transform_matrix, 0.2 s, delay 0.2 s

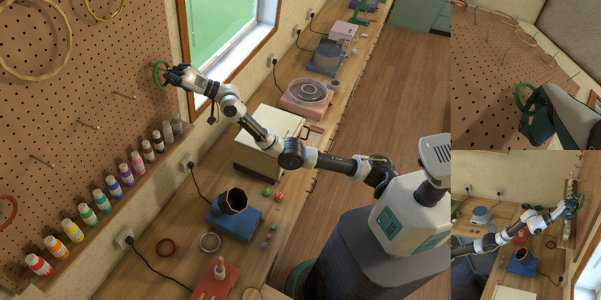R 713 -545 702, 78 -62 -9, 37 34 86, 0, tips 18 35 106, 19 56 108, 6 45 63, -10 43 56, -22 42 51. Camera 755 329 1303, -18 -64 -75, -96 27 0
matrix: 0.505 0.374 0.778 0.713 0.704 0.343 -0.622 -0.545 -0.500 0.862 -0.090 0.702; gripper: 0.000; thumb: 0.018 0.035 0.106; index: 0.019 0.056 0.108; middle: 0.006 0.045 0.063; ring: -0.010 0.043 0.056; little: -0.022 0.042 0.051

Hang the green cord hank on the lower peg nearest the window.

matrix: 0.505 0.374 0.778 0.718 0.704 0.343 -0.622 -0.549 -0.499 0.862 -0.091 0.693; thumb: 0.020 0.048 0.100; index: 0.022 0.042 0.097; ring: -0.011 0.042 0.056
